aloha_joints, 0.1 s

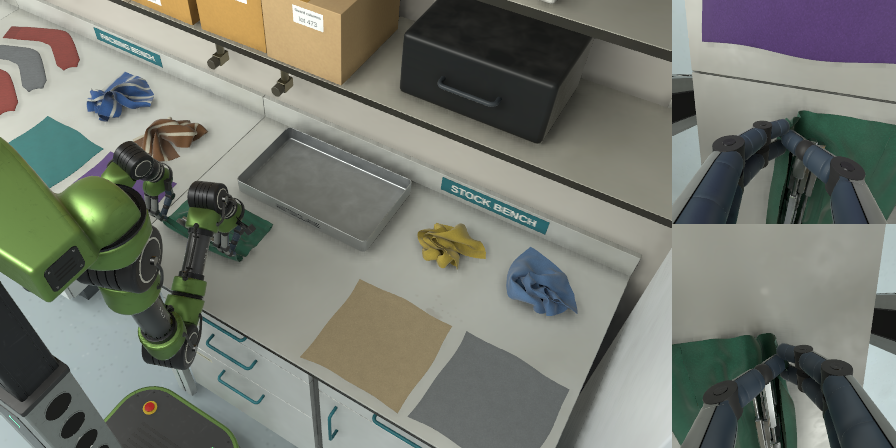R joints -21 0 119 -10 -91 -162, 446 -94 64, -18 0 -98, -98 0 18, 0, tips 0 -6 145, 12 2 147, -12 2 147. L joints -13 -2 121 -8 -90 -167, 445 144 60, -17 0 -99, 98 4 -17, 0, tips 0 6 145, 12 -3 147, -12 -4 147. Torso joints 696. Base. Camera -282 -909 1437, 53 35 -77, 54 -84 -1
[-0.232, -0.041, 2.114, -0.136, -1.563, -2.908, 0.00, 0.000, 0.006, 0.145, 0.012, -0.003, 0.147, -0.012, -0.004, 0.147, -0.363, 0.003, 2.077, -0.177, -1.584, -2.830, 0.00, 0.000, -0.006, 0.145, 0.012, 0.002, 0.147, -0.012, 0.002, 0.147, 0.696, 0.000, 0.000, 0.000]

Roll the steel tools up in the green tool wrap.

[-0.228, -0.019, 2.100, -0.135, -1.582, -2.914, 0.00, 0.000, -0.012, 0.136, 0.012, 0.012, 0.140, -0.012, 0.011, 0.139, -0.355, 0.023, 2.063, -0.166, -1.600, -2.836, 0.00, 0.000, 0.011, 0.136, 0.012, -0.013, 0.140, -0.012, -0.012, 0.140, 0.696, 0.000, 0.000, 0.000]
